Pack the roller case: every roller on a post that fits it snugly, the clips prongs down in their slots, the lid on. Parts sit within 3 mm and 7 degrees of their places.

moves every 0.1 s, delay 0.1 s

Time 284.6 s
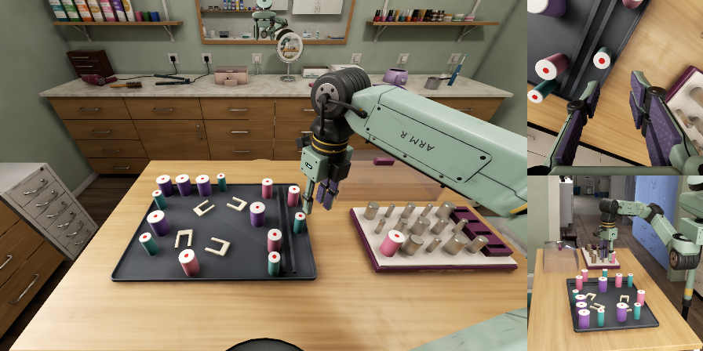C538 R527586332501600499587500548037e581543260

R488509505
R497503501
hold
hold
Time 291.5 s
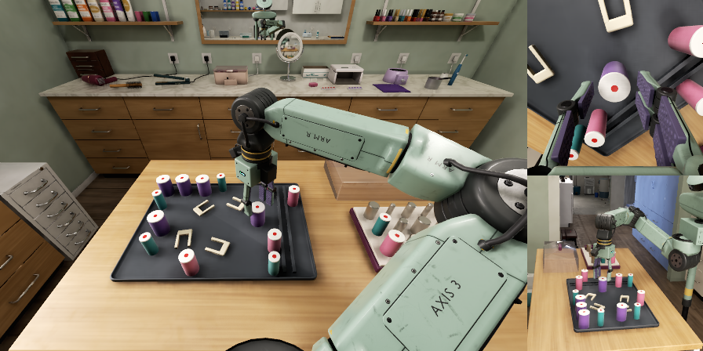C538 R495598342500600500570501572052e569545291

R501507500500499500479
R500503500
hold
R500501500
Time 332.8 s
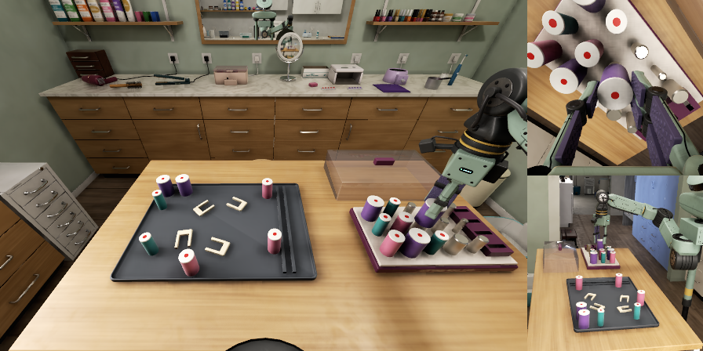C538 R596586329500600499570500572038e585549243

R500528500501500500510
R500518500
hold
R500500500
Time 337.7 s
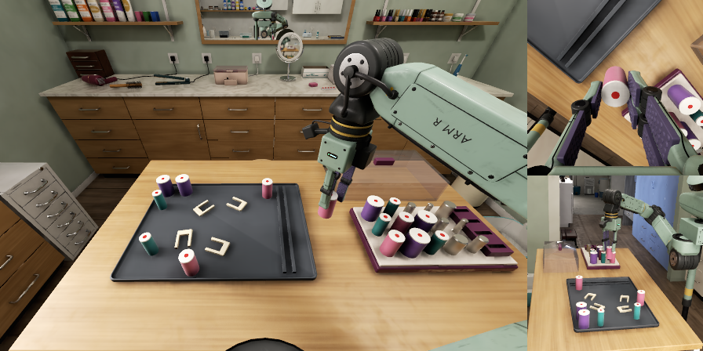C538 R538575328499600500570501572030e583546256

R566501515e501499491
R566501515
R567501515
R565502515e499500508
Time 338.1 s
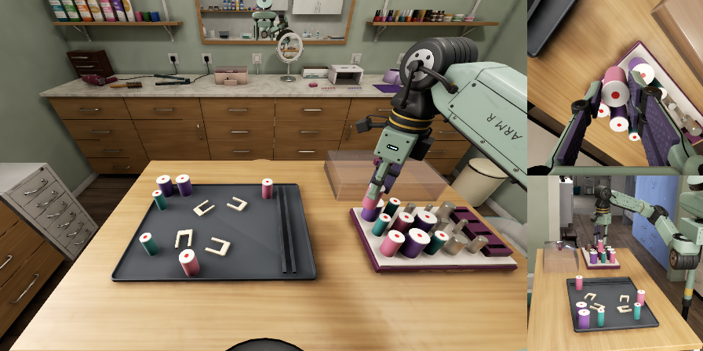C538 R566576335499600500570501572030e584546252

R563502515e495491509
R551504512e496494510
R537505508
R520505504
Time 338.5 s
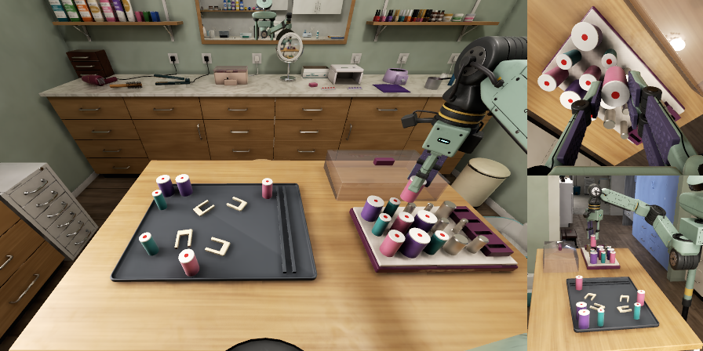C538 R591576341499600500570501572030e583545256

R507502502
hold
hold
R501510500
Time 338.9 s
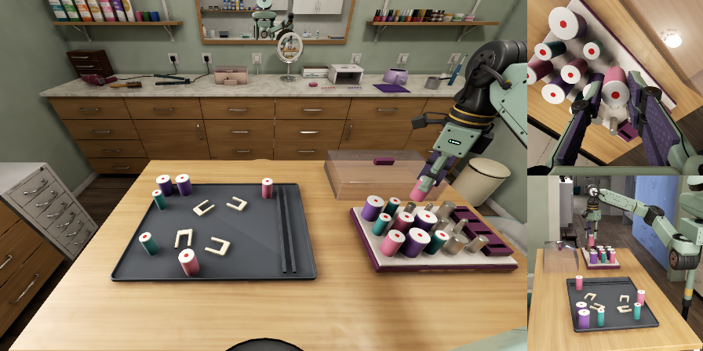C538 R596577342500600500570500572030e583546257

R501520499
R501525499
R500527500
R500528500
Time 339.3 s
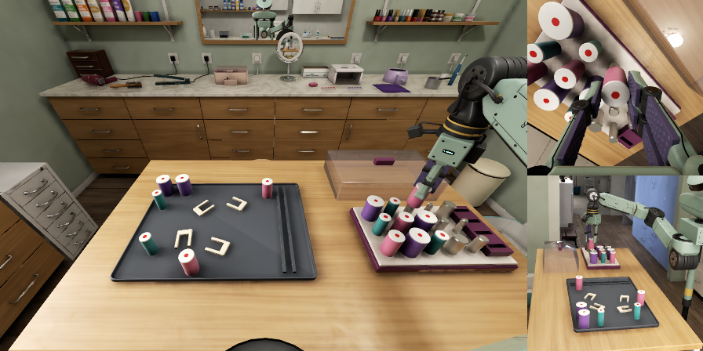C538 R597584342500600500570500572030e584549256

R500529500500500500510
R500518500
R500506500
hold
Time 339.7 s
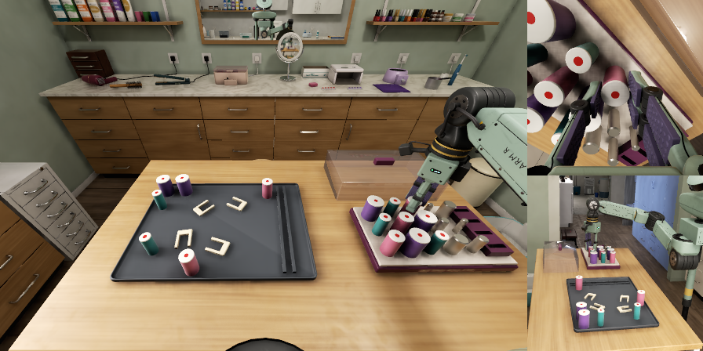C538 R597595342500600500570500572034e586554254

hold
hold
R500485500500500500512
R496472501
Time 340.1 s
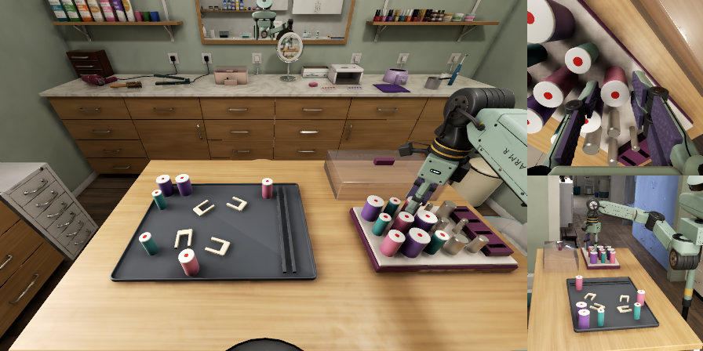C538 R597594342500600500570500572040e586554254

R476470505
R454477509
R441488511
R436497512
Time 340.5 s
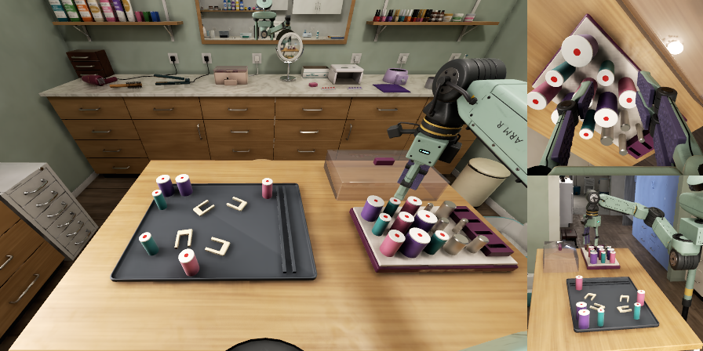C538 R583583344501600500570499572052e584548257

R435501512
R433501513
R434501512
R434501512
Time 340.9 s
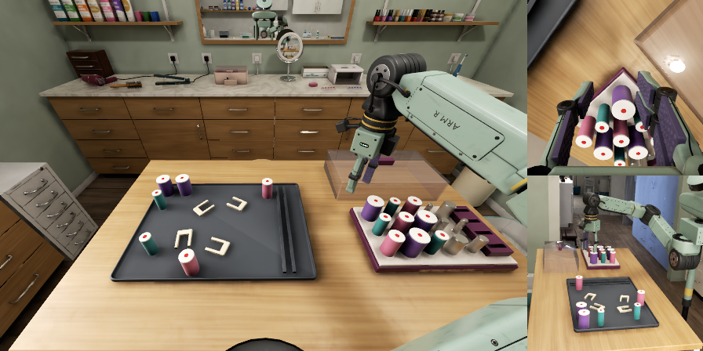C538 R555583349501600500570499572052e581544264

R434501513
R433501513
R435502512
R435501512e480504542
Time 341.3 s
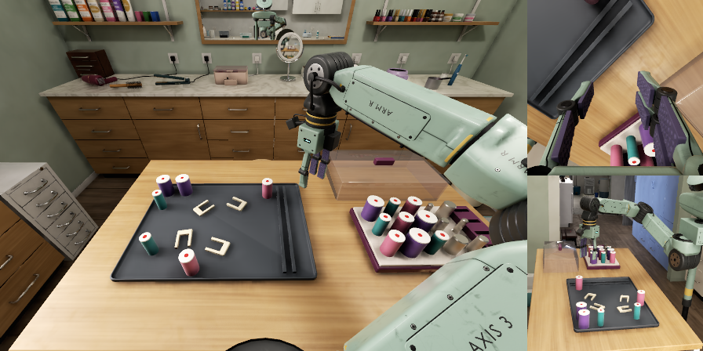C538 R527583354501600500570499572052e574540277

R434501513e476505544
R433502513
R433501513e466499541
R434500512e464508544
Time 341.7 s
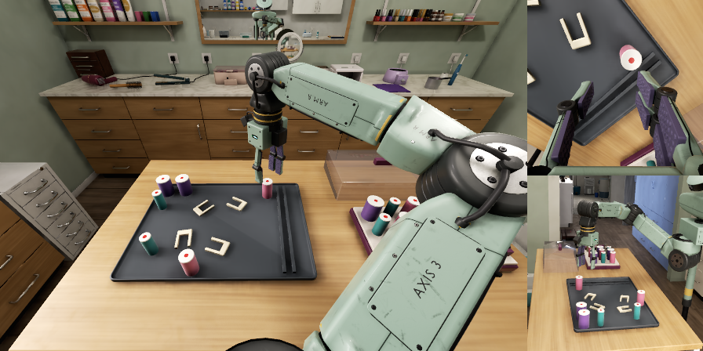C538 R502584359501600500570500572052e563540295

R435502513e460507540
R435502513
R434501512
R435501512
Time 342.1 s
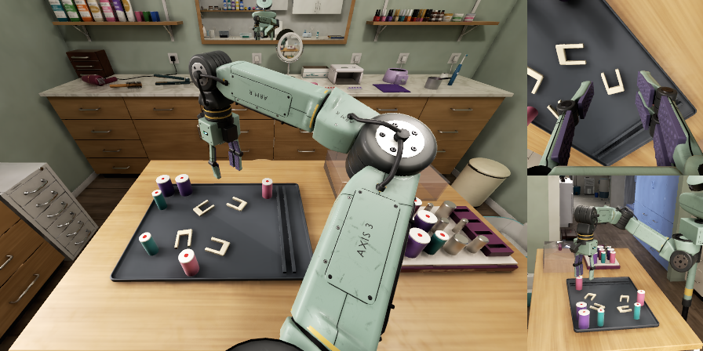C538 R470585365501600499570500572052e544541313

R433502513
R438504512
R452509510
R467512507
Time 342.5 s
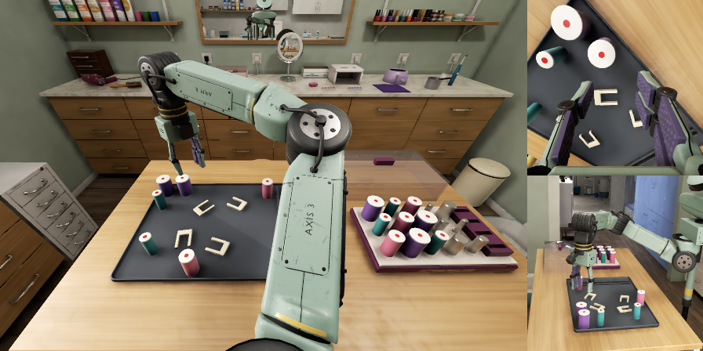C538 R442586370501600499570500572052e521541323

R483509504
hold
hold
hold
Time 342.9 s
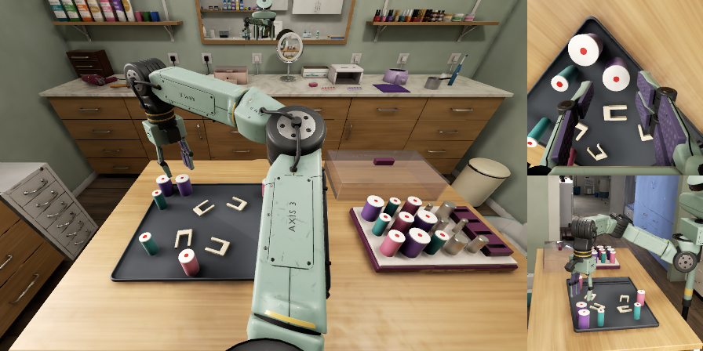C538 R436589371501600500570500572052e512543326

R501513501
R501524501
R501526501
R500520501
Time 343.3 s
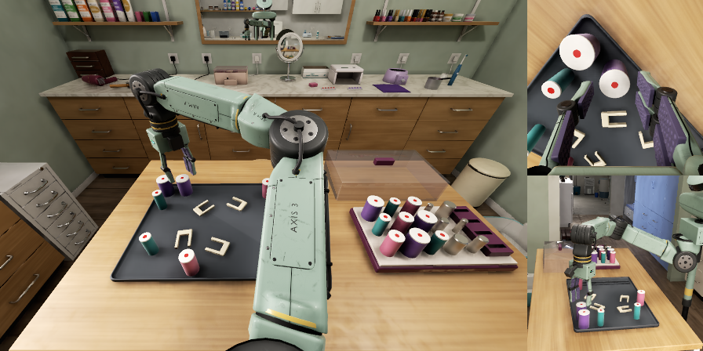C538 R436595371500600500570500572052e514545327

R500513501
R501507500500500500479
R500503500
R500502500
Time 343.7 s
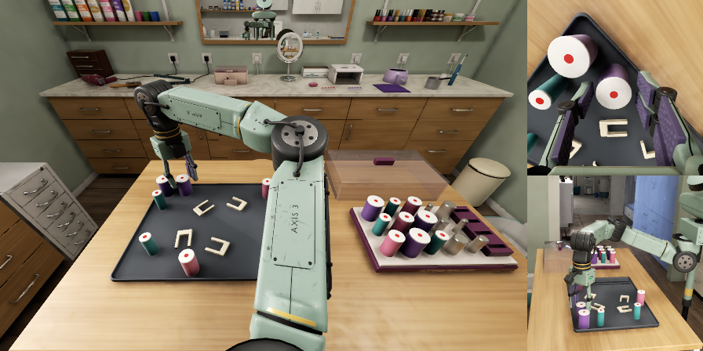C538 R436600372500600500570500572051e515548328

hold
hold
hold
hold
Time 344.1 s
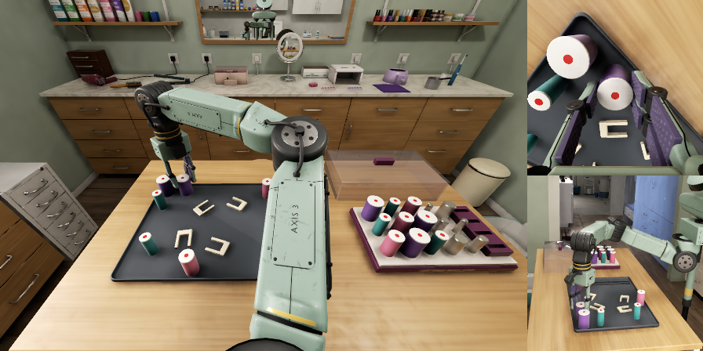C538 R436601372500600500570500572038e515548328

hold
R500486500500500500490
R501469500
R503451499
R510444496
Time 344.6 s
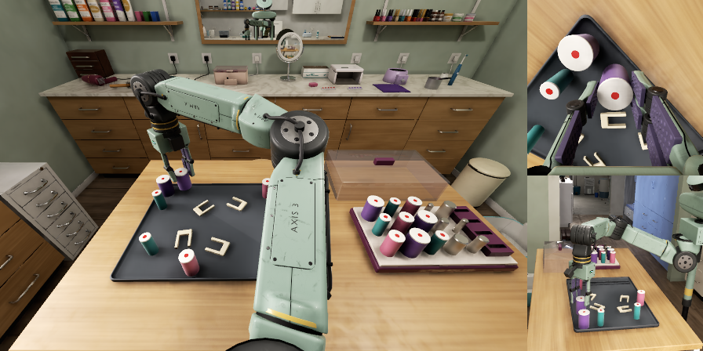C538 R437592372500600500570500572038e514545327

R530456490
R550473484
R562489481
R565497479
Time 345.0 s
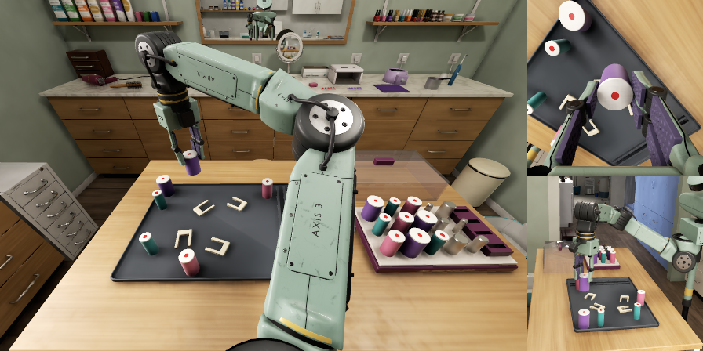C538 R451576367500600501570499572038e522537321

R566501479
R565501479
R565501479
R564501479
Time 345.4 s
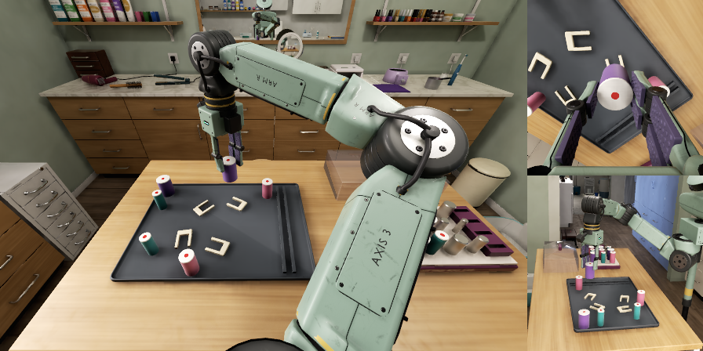C538 R479575358500600501570499572038e548537308

R564501479
R565501479
R566501479
R566501478
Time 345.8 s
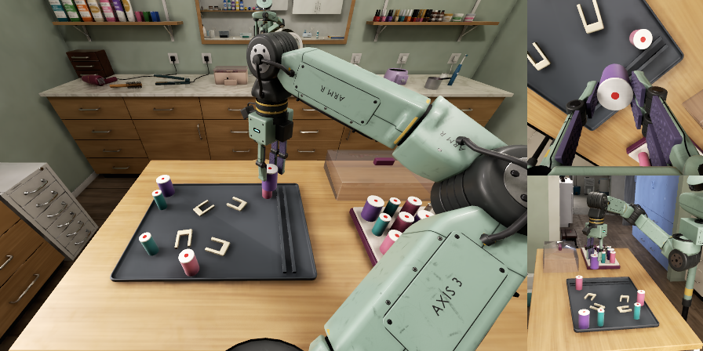C538 R507575349500600501570499572038e567541291

R564501479
R564501479e522504450
R564501480e517501450
R565500479e511496449
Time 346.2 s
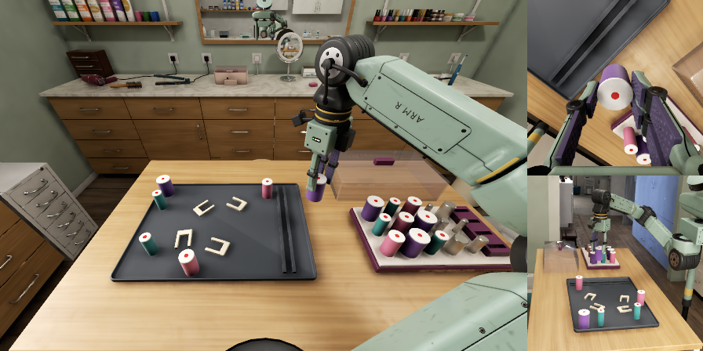C538 R534576340500600500570500572038e579546271

R565501479e508499453
R564500479e504497457
R564500479e502497461
R565500479e502502467
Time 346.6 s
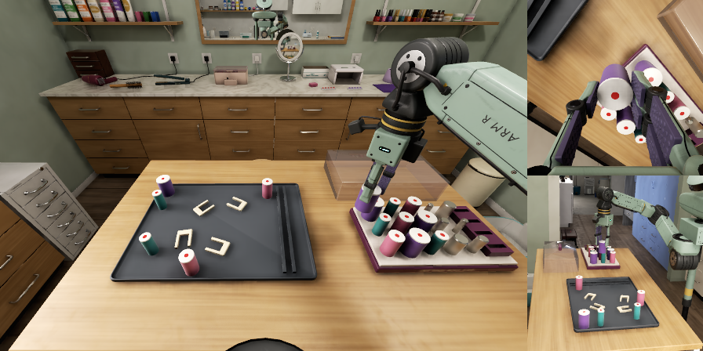C538 R562576331500600500570500572038e583545251

R563500480e502506475
R563501480e497497477
R563501480e496494481
R560500480e499500488
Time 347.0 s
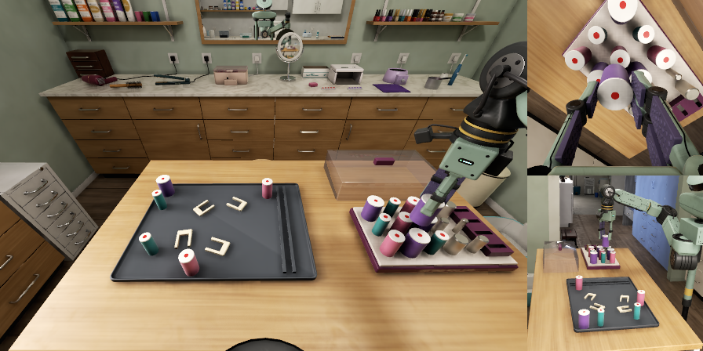C538 R590576322499600500570500572038e583545238

R551503484
R536506489
R519505495
hold
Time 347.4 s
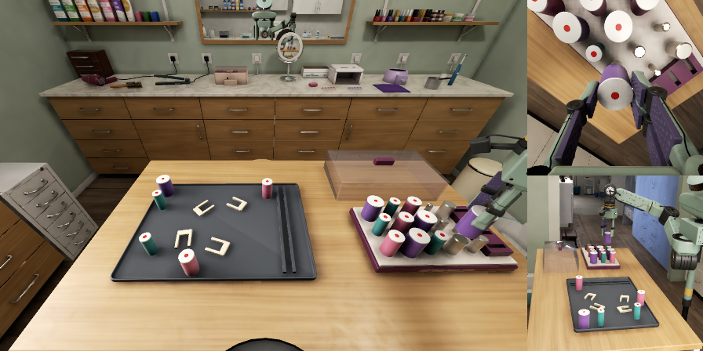C538 R609577316500600500570500572038e583547235

R500500501
hold
R500502501
R500510501
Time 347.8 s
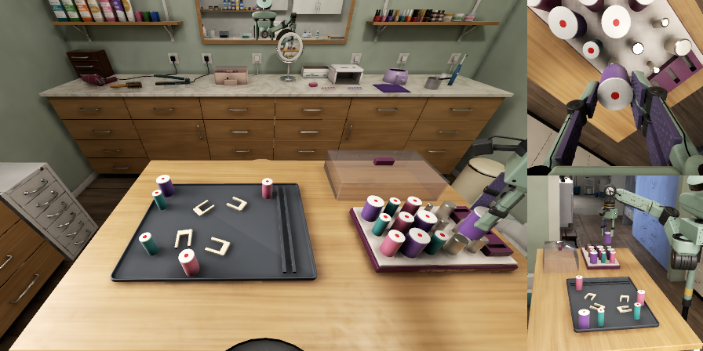C538 R609577316501600500570500572038e584547235

R499519501
R499524500
R500526500
R500528500
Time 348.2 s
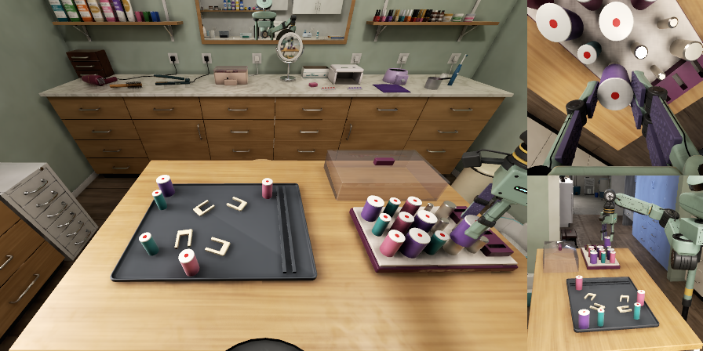C538 R609586316501600500570500572038e585550234

R500527500500500501510
R500517500
R500506500
hold
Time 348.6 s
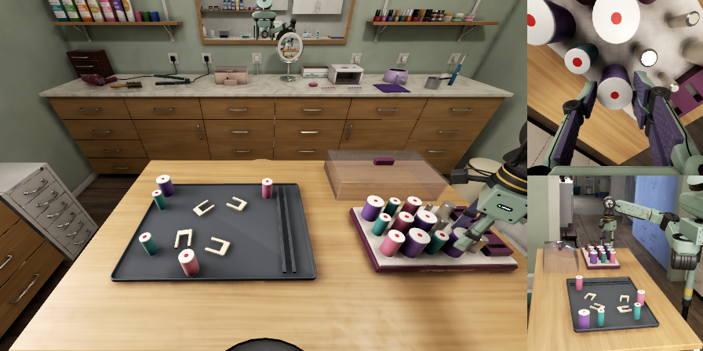C538 R609595316500600500570500572047e586555232

hold
hold
R500485500
R496472502500499500496
R478470511
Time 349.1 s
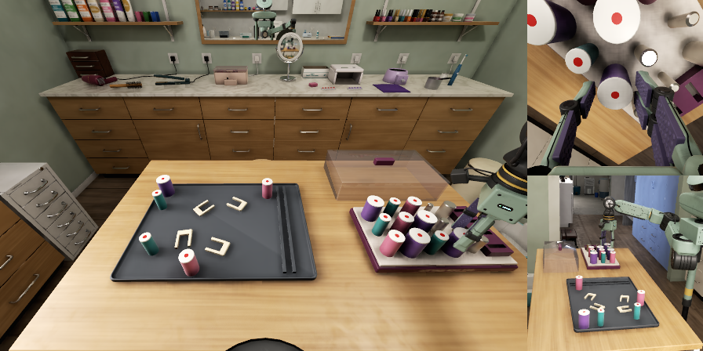C538 R609594316500600500570501572048e586555232

R458478520500500500500
R446488527
R442497528
R440501529
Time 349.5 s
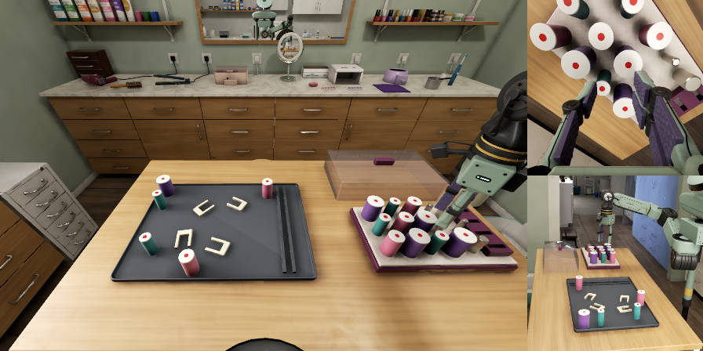C538 R594583323500600500569500572044e584548238

R441502529
R440502529
R439502530
R440501529
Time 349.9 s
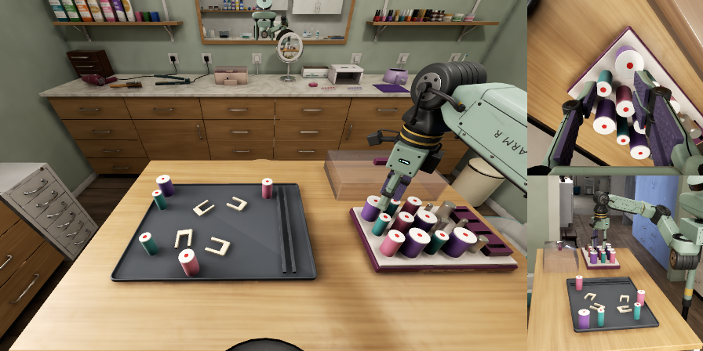C538 R568583336500600500569500572044e583545250

R439501529
R439501529
R441502529e486501547
R439502530e482503551
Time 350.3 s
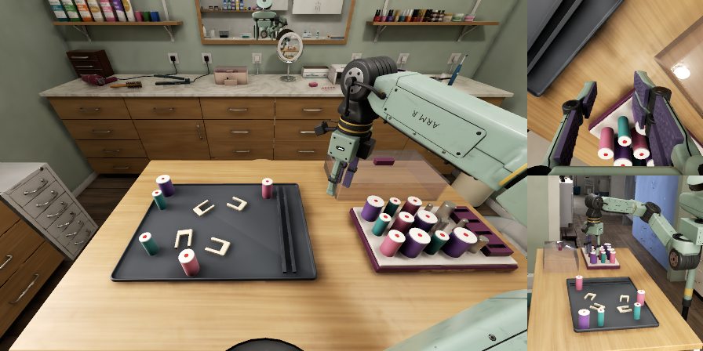C538 R543584348500600499569500572045e578540267

R441502529e477500548
R442503528
R442505528501500500500
R454509523
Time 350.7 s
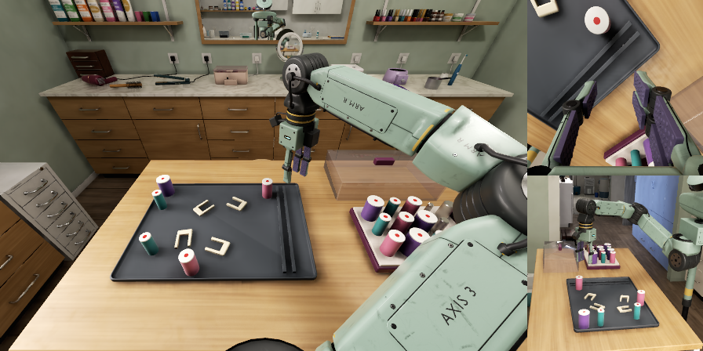C538 R520584359500600499569500572045e568540289

R469512515
R486509508
hold
hold
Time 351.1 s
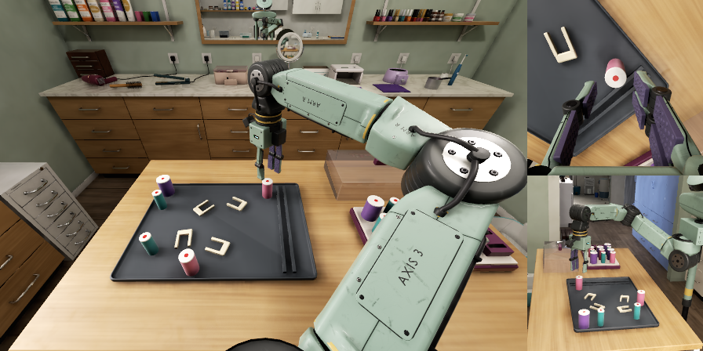C538 R502589368501600500569500572044e560540300

R500500500
R500502500
R500512500
R501523500
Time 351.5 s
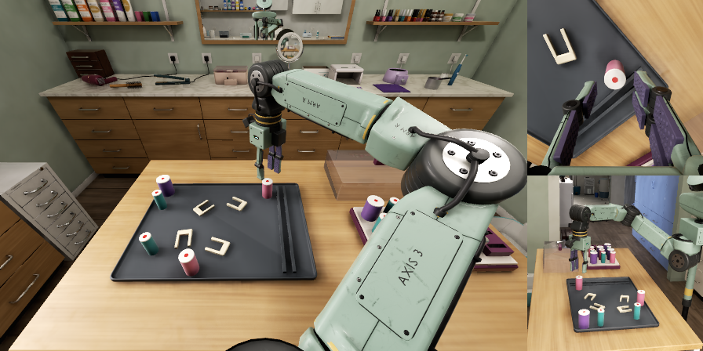C538 R502589368500600500569500572044e560541300

R501525500
R500521500
R500513499
R500507500500501500479
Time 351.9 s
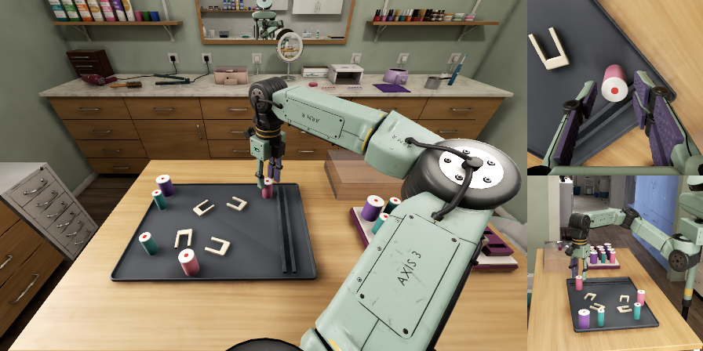C538 R502598368500600500569500572045e562545300

R500503500
R500501500500500500500
hold
hold
